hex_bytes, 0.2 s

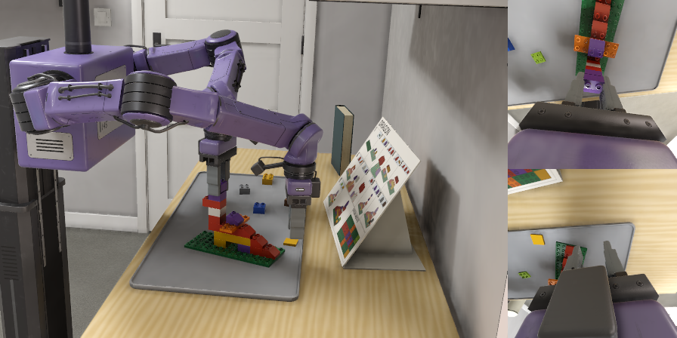R 108 540 1258, 0 100 0, 1 0 -100, 42. L -69 499 1393, 1 100 0, -43 0 -90, 31. Base. Camera 655, 1 31 95, 100 -3 0

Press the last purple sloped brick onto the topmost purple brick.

8008008008008008008EB7F8804770800800800C7B800800800
